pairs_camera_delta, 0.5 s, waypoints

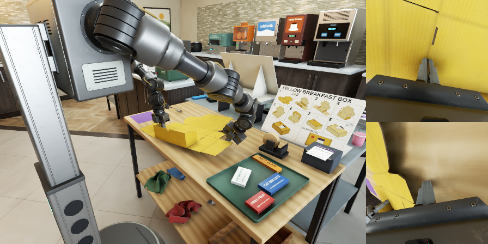R 233 111 1086, -29 59 75, 62 72 -32, 0. L -116 60 1223, 18 91 37, 71 14 -69, 2. Base. Camera 1349, -2 -91 -41

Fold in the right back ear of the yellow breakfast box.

R: position x=-15 y=-20 z=+8 rotation rx=-0.1 ry=+0.5 rz=+0.2 | L: position x=+1 y=+4 z=+3 rotation rx=+0.5 ry=+0.3 rz=-1.1 grip=-2 | base forward=+0 left=+0 turn_left=-0.1
